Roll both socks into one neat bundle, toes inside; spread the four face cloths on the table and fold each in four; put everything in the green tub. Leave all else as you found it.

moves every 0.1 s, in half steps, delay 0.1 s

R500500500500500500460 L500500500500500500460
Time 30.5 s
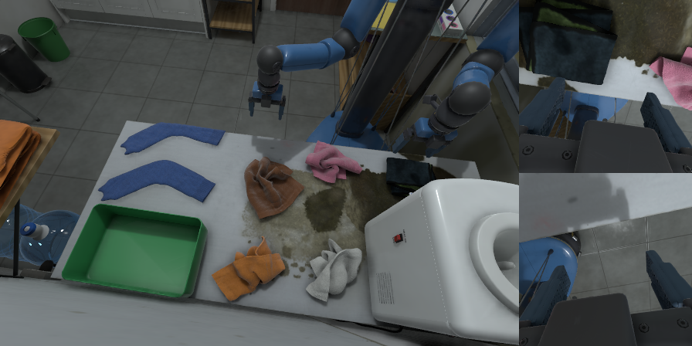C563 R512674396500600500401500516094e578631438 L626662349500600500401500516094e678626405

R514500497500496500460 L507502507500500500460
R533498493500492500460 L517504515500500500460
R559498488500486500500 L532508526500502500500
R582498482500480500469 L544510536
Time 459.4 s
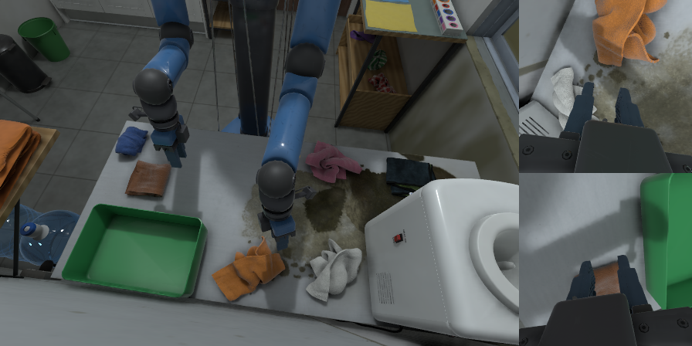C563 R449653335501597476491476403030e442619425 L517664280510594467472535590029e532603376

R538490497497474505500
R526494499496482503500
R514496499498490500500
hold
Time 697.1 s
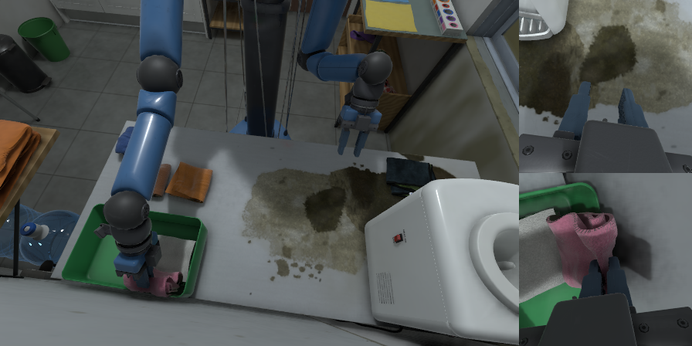C563 R433666256492586449486449415010e444604365 L570651340492585447401500516036e552642436

hold
hold
hold
R502500510500500500500
R504500522502500500500
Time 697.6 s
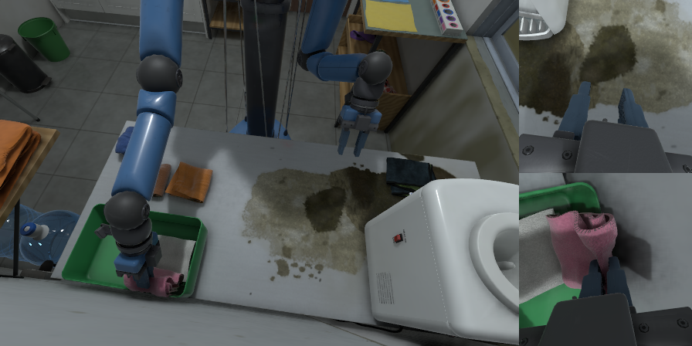C563 R433666256492586449486449415010e444604365 L570651340492585447401500516036e552642436

R505500536504500499500
R507502546506500499500
R508508549508500498500
R507514547510500498500
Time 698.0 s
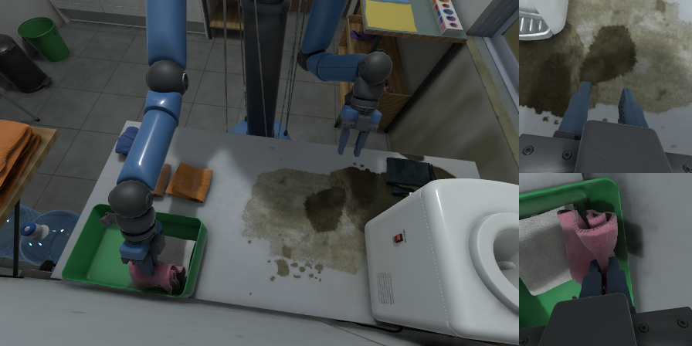C563 R435666264492587452485452414010e445612371 L570651340492585447401500516036e552642436

R507522546512500498500
R508528539514498499500
R506524531512498500500
R504518522508500498500
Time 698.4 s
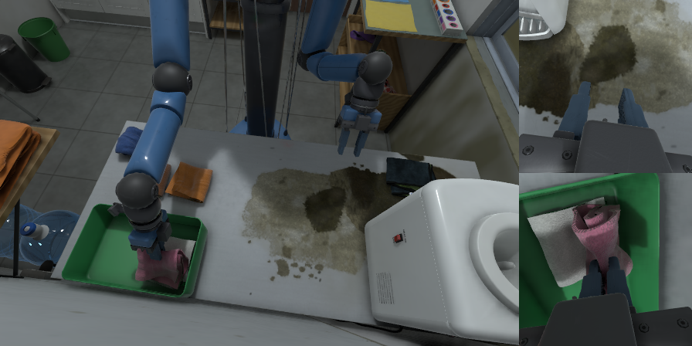C563 R436671274493591460485459410010e446618377 L570651340492585447401500516036e552642436

R502510512506500499500
hold
hold
hold
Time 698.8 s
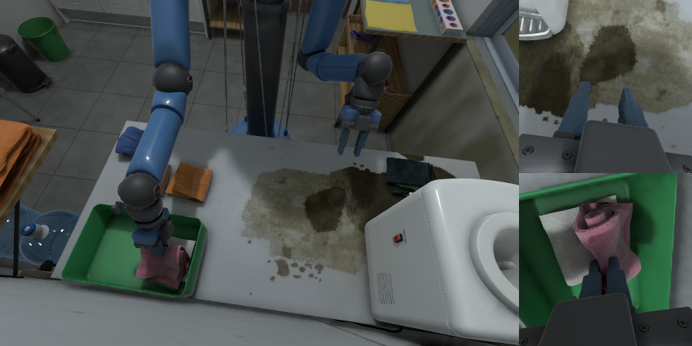C563 R437673276494593463485462409010e446619377 L570651340492585447401500516036e552642436

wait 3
R502508508504500499500
R503518516508500498500
R502528522514500497500
R503534528516500497500
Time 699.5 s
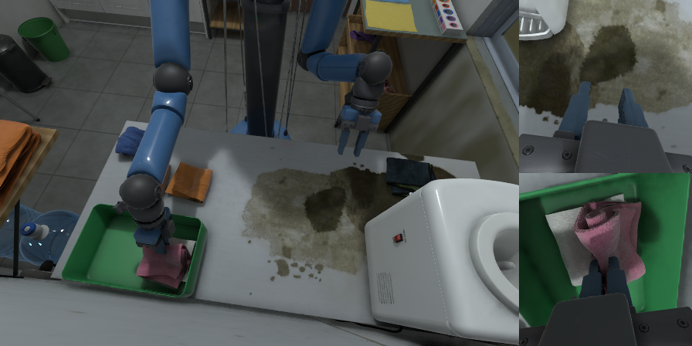C563 R437676278495594466485466407010e446619377 L570651340492585447401500516036e552642436

R503538528518500497500
R505540526518500497500
R504530520514500497500
R503522514508500500500
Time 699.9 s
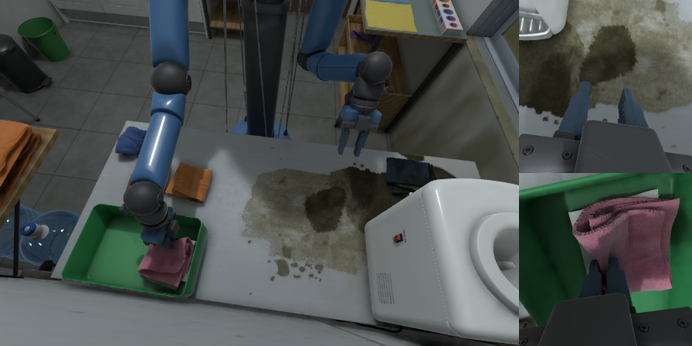C563 R438684283497598478484478404010e446617376 L570651340492585447401500516036e552642436

R500512508
hold
hold
hold
R500500502502500500530
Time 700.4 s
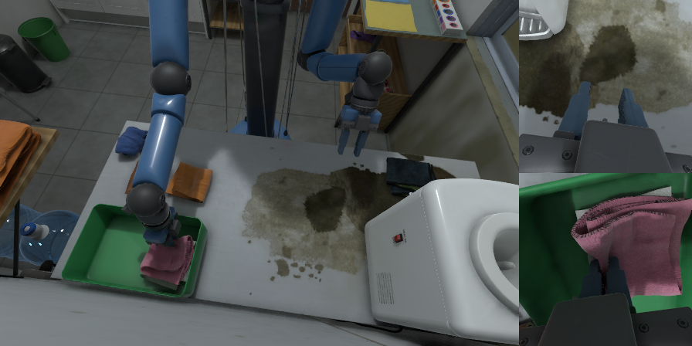C563 R438686285497598480484480403010e446616375 L570651340492585447401500516036e552642436

hold
R501498504
hold
R501496504
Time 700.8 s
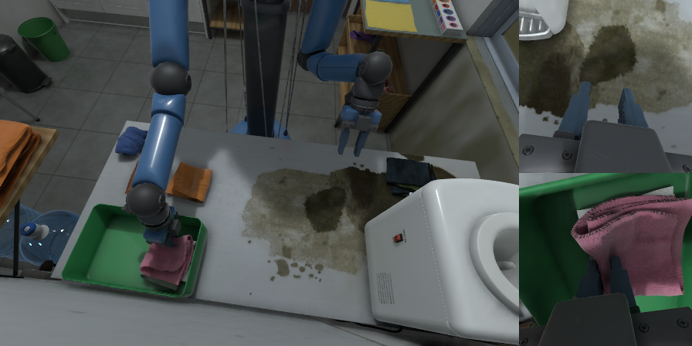C563 R438686285497598481484481403029e446617375 L570651340492585447401500516036e552642436

R501490504
R501482506
R501474506
R501462506
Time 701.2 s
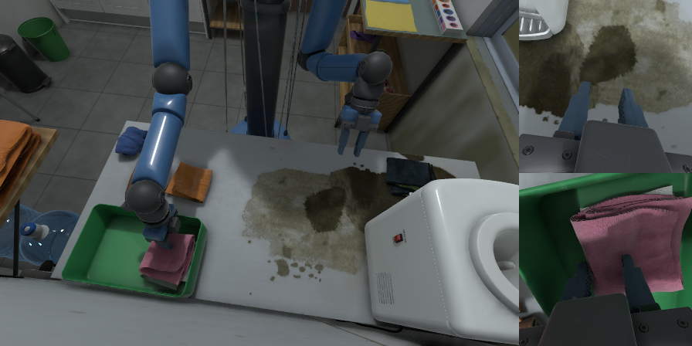C563 R438683286497598481484481403040e446618377 L570651340492585447401500516036e552642436

R501450506
R502436508498500500500
R502430508496500501500
R501456506
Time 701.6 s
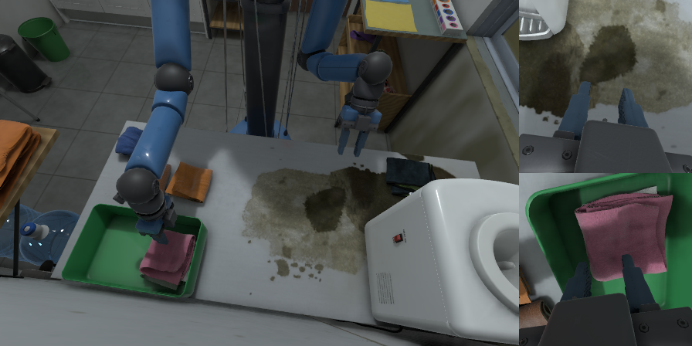C563 R439671288497598480484480403040e446620379 L570651340492585447401500516036e552642436

R500486502
hold
hold
hold
